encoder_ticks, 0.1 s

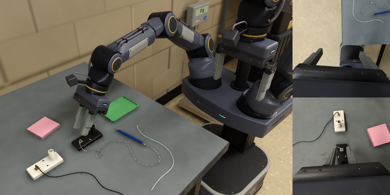R joints -19 63 -6 34 -22 57 13, 764 -65 64, 53 4 -85, 10 -99 1, 30. L joints -13 20 0 57 -20 107 8, 472 244 255, 0 0 -100, 0 -100 0, 110. Torso joints 332. Camera 971 499 585, -52 -63 -58, -77 64 -1
1835,2760,1979,2438,1802,2702,2197,30,1898,2277,2048,2695,1816,3261,2138,110,332

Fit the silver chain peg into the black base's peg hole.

1810,2678,1970,2541,1796,2690,2217,35,1898,2277,2048,2695,1816,3261,2138,110,332
